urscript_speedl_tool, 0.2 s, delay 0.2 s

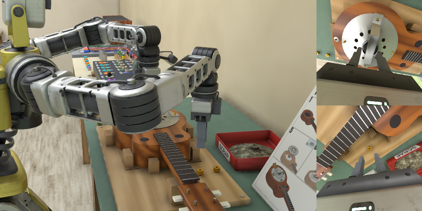R 112 388 897, 0 100 0, 22 0 98, 30. L -29 364 1134, 0 100 0, 26 0 -97, 44. Base. Camera 485, 0 31 95, 100 0 0

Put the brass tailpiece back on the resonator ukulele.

speedl(in_tool([0.000, 0.000, 0.000, 0.00, 0.00, 0.00]), a=5) # right
rq_move(185) # right
speedl(in_tool([-0.039, -0.192, 0.029, 0.00, 0.01, -0.82]), a=5) # left
rq_move(125) # left
set_base([0.000, 0.000, 0.00])
